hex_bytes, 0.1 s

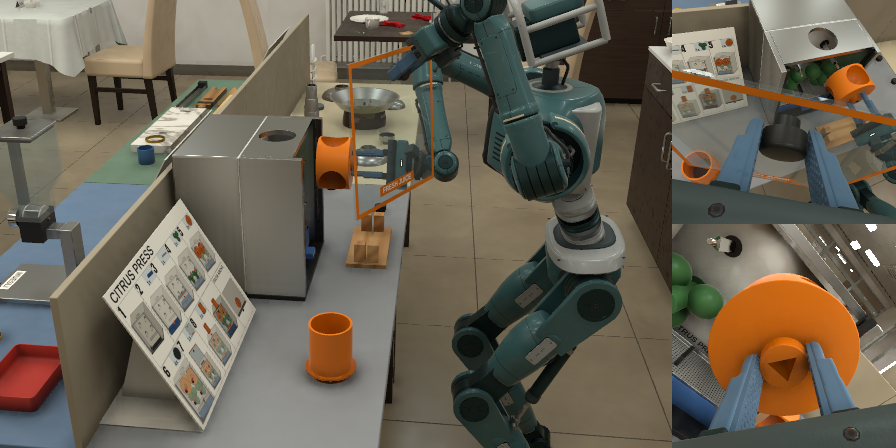R 45 668 1808, -99 1 13, 6 -87 50, 37. L 118 361 1464, -60 67 44, 60 1 80, 35. Base. Camera 1685, 0 41 91, 100 1 0

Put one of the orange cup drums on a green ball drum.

7FB80081E800800800FFF800800800800800800FFF800800800
